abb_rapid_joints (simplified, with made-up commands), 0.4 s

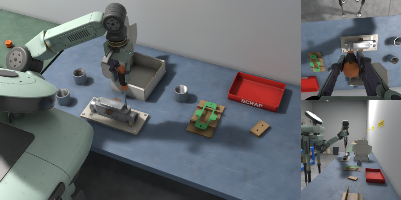R joints -52 113 53 107 54 114 114, 579 -56 239, 0 0 -100, 8 100 0, 31. Torso joints 590. Base. Camera -346 -634 1249, 61 31 -72, 41 -91 -5
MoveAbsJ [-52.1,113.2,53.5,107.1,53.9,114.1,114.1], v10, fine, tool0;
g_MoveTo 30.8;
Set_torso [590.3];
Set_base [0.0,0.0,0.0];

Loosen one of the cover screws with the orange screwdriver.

MoveAbsJ [-55.6,117.0,56.0,107.8,51.6,109.5,98.8], v40, fine, tool0;
g_MoveTo 0.0;
Set_base [-0.2,-0.2,0.0];
